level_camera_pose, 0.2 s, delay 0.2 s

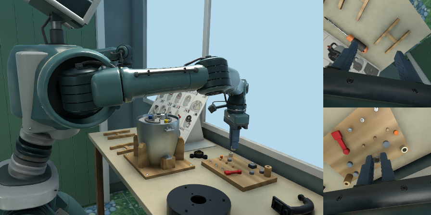R 267 336 927, 1 100 0, -12 0 99, 15. L -165 221 1221, 0 100 0, -84 0 55, 72. Base. Camera 1207, 0 21 98, 100 -1 0
R567584482501600500488500599015 L459555555500600500416500555072 B500500500

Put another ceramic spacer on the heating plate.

R545568485499600500502500600010
